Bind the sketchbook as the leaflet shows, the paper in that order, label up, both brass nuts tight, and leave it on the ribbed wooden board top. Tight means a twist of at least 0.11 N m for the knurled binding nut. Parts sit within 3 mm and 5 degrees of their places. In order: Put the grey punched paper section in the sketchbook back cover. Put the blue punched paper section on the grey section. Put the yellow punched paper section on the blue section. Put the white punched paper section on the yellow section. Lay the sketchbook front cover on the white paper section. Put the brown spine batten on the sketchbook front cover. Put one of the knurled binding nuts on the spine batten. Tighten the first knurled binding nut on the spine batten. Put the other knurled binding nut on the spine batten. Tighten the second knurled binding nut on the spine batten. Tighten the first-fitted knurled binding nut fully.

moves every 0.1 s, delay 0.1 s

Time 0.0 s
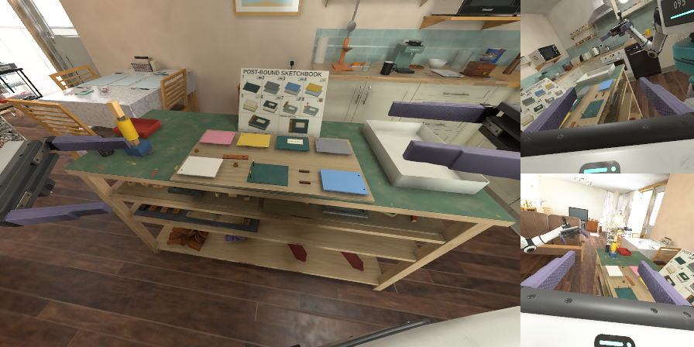C543 R554532311407507536536500593128e615593250 L437554308598507518516527405128e384583230 E487543

hold
B500500504
B500500514
B500500529
R499500500 B500500543
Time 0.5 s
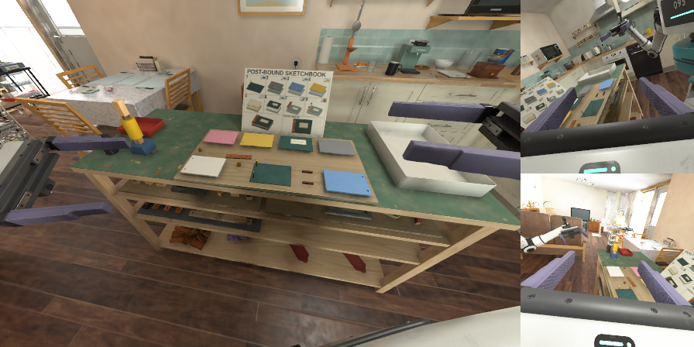C543 R554532311407507536536500593128e616593248 L437554308598507518516527405128e384583231 E487543

L499500499 B500500554
R499500500 L499500499 B500500562
B500500568
L499500500 B500500571
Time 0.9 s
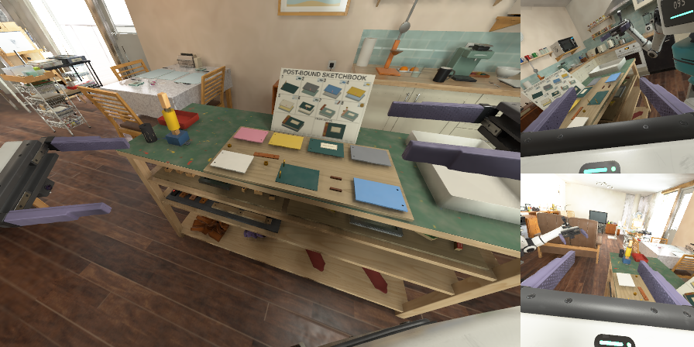C543 R554532311407507536536500593128e616593247 L436554308598507519516527405128e385583233 E487543

B500500572
R500500500 B500500569
B500500562
B500500553
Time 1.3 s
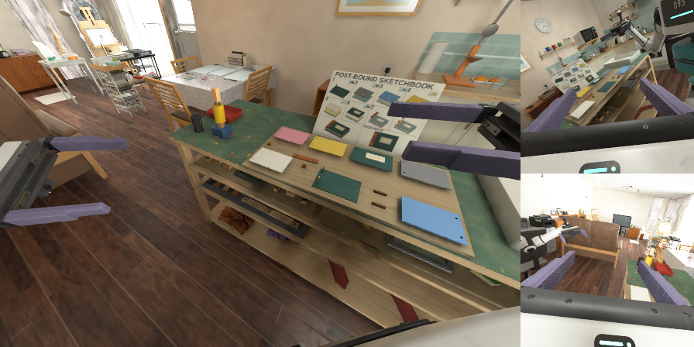C543 R554532311407507536536500593128e616593247 L436554308598507519516527405128e385583232 E487543

L501500500 B500500543
B500500530
R501500500 B500500516
R502500500 L502500501 B503500505
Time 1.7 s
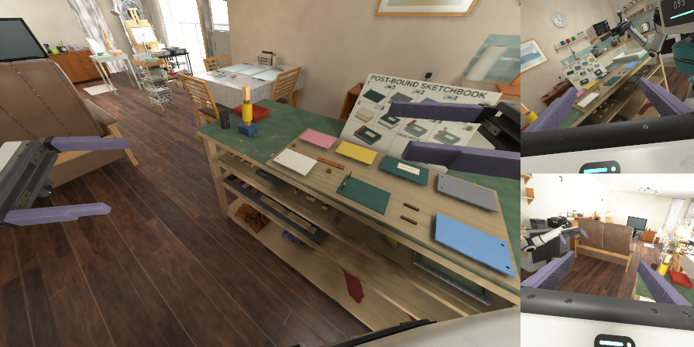C543 R554532311407507536536500593128e616593249 L436554308598507519516527405128e384583230 E487543

B511500500
B522500499
B534500500
B545500500
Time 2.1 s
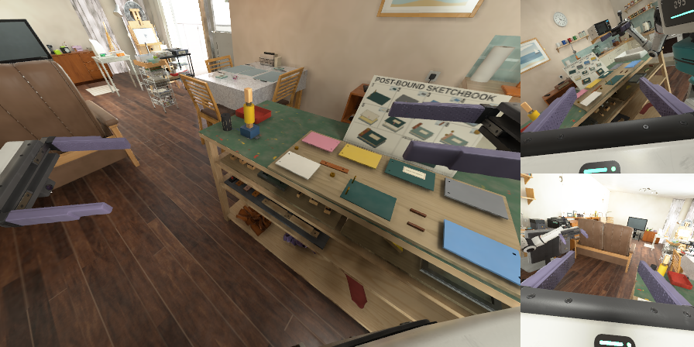C543 R554532311407507536536500593128e616593248 L437554308598507519516527405128e385583228 E487543

B553500501
B559500501
B563500501
B564500500
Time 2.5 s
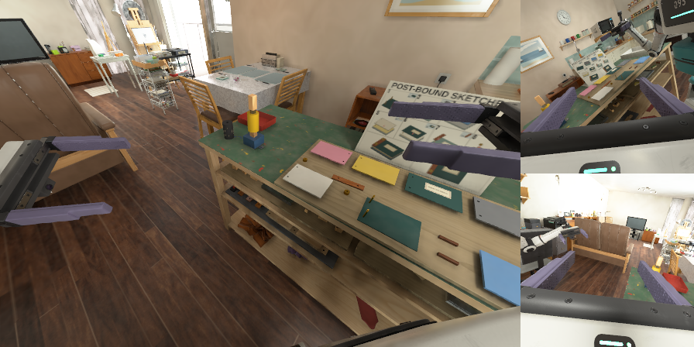C543 R554532311407507536536500593128e616593246 L437554308598507519516527405128e385583227 E487543

B563500500
B560500500
B555500501
B548500501
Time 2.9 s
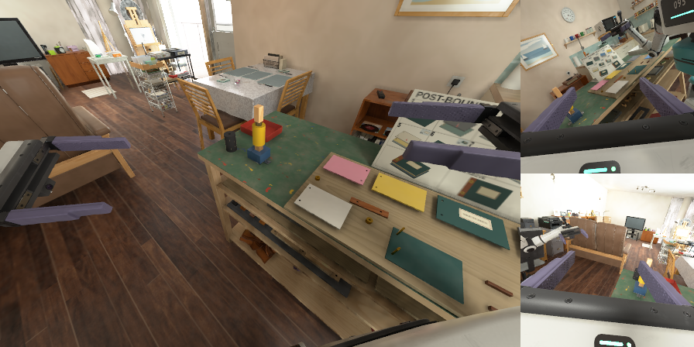C543 R554532311407507536536500593128e616593246 L437554308598507518516527405128e385583227 E487543

B540500500
B529500500
B517500500
B506500499
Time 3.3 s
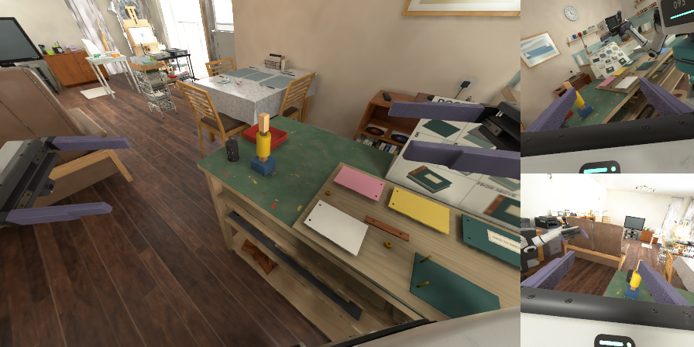C543 R554532311407507536536501593128e616593248 L437554308598507518516527405128e385583229 E487543

B501500491
B499500478
R501500500 B500500463
L501500501 B500500450
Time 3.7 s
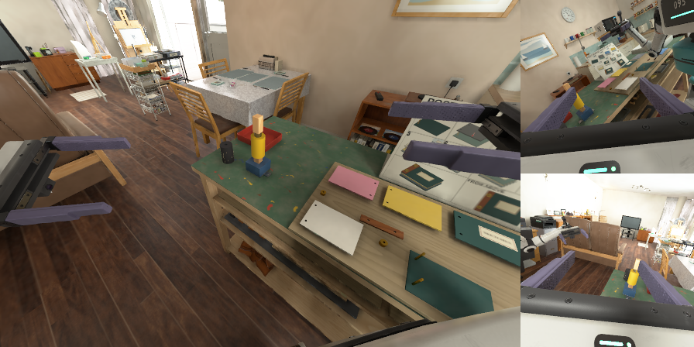C543 R554532311407507536536500593128e615593251 L437554308598507518516527405128e384583228 E487543

B501500440
B501500434
B500500430
L501500500 B500500429
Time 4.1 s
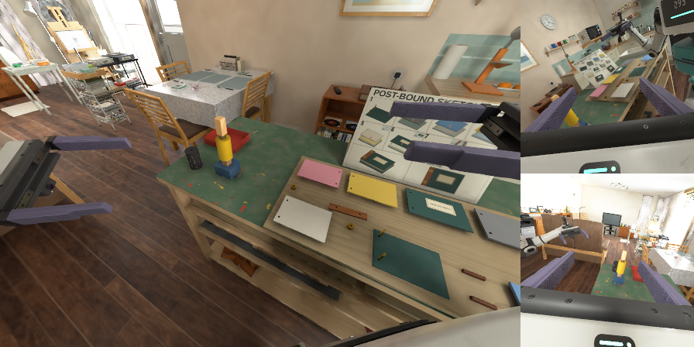C543 R554532311407507536536500593128e614593253 L437554308598507518516527405128e384583227 E487543

R501500499 B500500431
L500500500500500500500 B500500438
B500500447
R499500500 L499500500 B500500458
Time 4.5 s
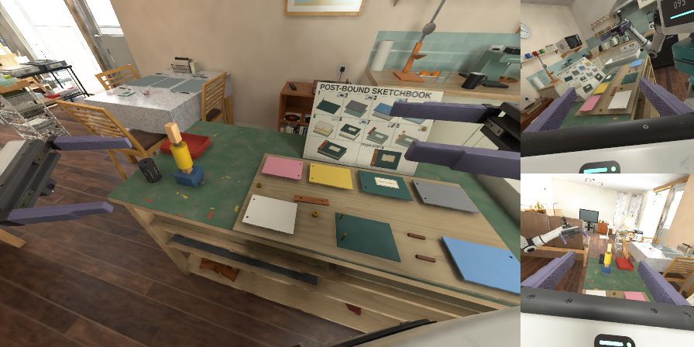C543 R555532311407507536536500593128e614593252 L437554308598507518515527405128e384583228 E487543

B500500471
L499500500 B500500486
R498500500 L498500499
hold
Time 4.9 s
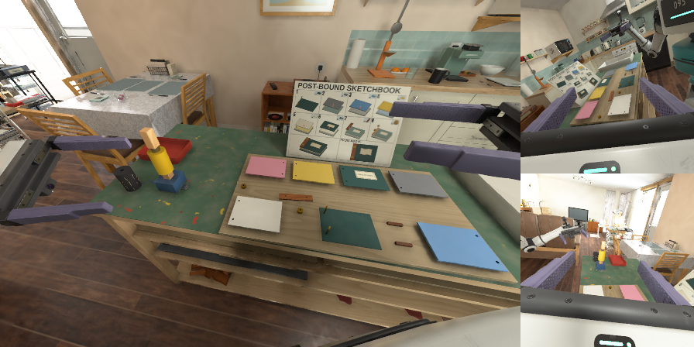C543 R554532311407507536536500593128e615593250 L437554308598507518515527405128e384583230 E487543

hold
hold
hold
E488501
E461504
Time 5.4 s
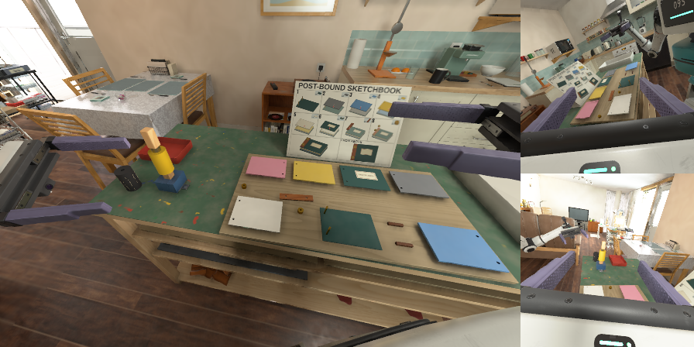C543 R554532311407507536536500593128e615593250 L436554308598507518516527405128e384583230 E487543

E429507
E404509
E398510
E413509
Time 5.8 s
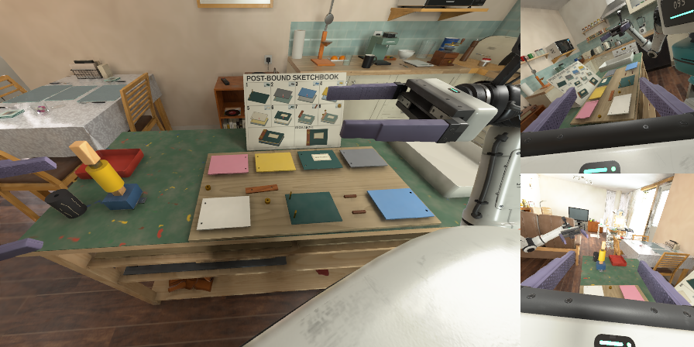C544 R527531323400507506506500600128e604592283 L416553285588507547544527414128e389582195 E470545

E445506
hold
hold
hold
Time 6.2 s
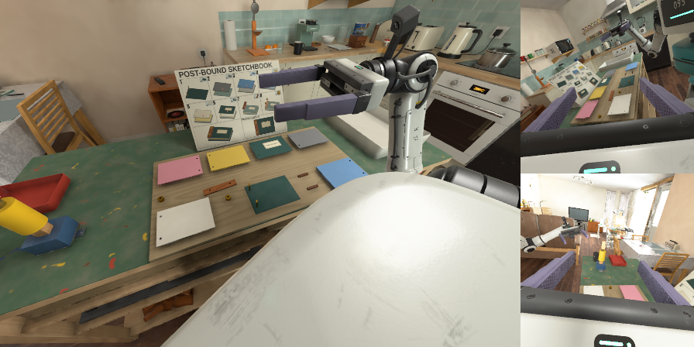C546 R503531327402507482482500598128e587592306 L405553263574507567563527427128e401582169 E456546

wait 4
R499500500
R498501501
R496501503501499499500
R494502505501498499500e495498508
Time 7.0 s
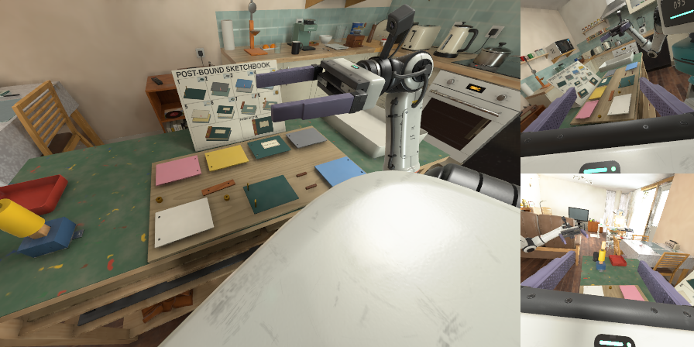C546 R502531327402507481481500598128e587592307 L404553262574507567563527428128e401582168 E455546

R492503506501498499500e493498509
R489504507501498499500e493497510
R487504508502497498500e493495512
R485506510503497497500e491493514
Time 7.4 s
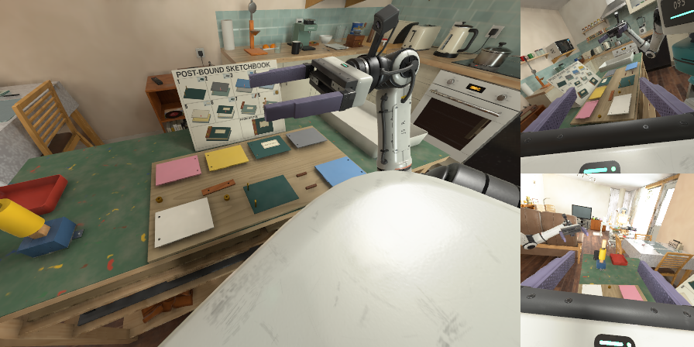C546 R499532329403509478478499598128e585590311 L404552262574507567563527428128e401582168 E455546

R482508511503497496500e491492515
R480509511503496495500e491491517
R479511513504496494500e490490518
R478514514505497494500e490488517
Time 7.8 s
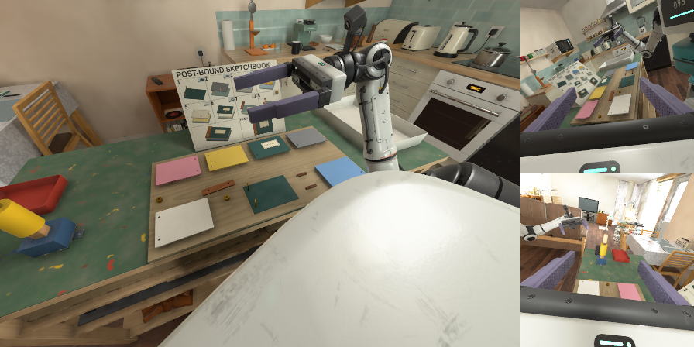C546 R491536334405516473472496596128e581587318 L404553262574507567563527428128e401582168 E455546

R477517514506497493500e490487517
R477519515506497491500e490485518
R478522517507498490500e491482518
R479525519508498489500e492481517
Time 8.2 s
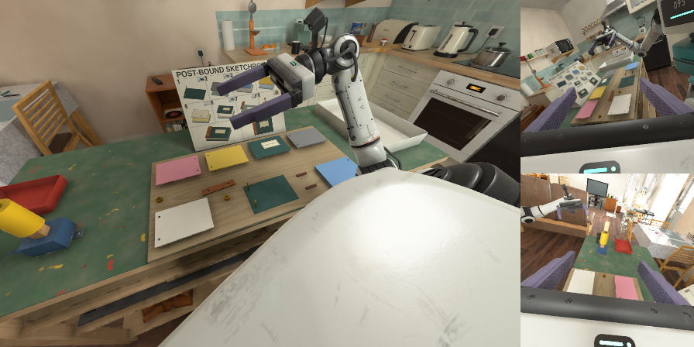C546 R481543340409529469465492593128e576581326 L404553262574507567563527428128e401582168 E455546

R482527522508499487500e492479516
R486529525508500486500e493478515
R491532527509500485500e496477514
R497534530510501484500e497477513
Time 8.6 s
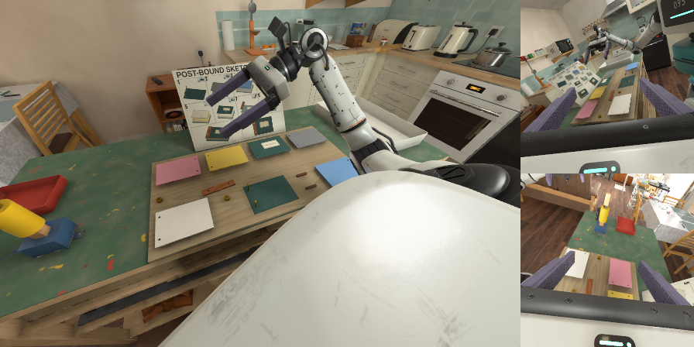C546 R473555349418549471461488591128e572572333 L404553262574507567563527428128e401582168 E455546

R504534534510502484500e499476511
R510534536510502483500e500475509
R518533539510502483500e501475508
R525531540510503482500e503477506
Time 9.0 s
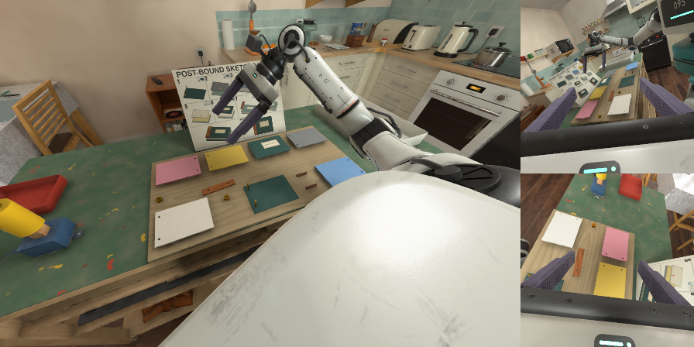C546 R474570364433572481458485589128e570561339 L404552262574507567563527428128e401582168 E455546

R531530540509504482500e503478505
R537528540509503482500e504480503
R543525539508503482500e505480502
R547522536507503482500e505483501
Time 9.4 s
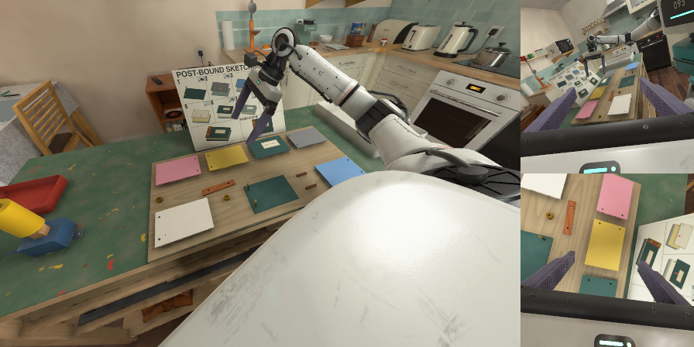C546 R487583382454589494457484589128e571551341 L404553262574507567563527428128e401582168 E455546

R550519533507503482500e505483501
R552517529506503483500e505485501
R554513527504503484500e506487499
R553510523503503484500e505487499
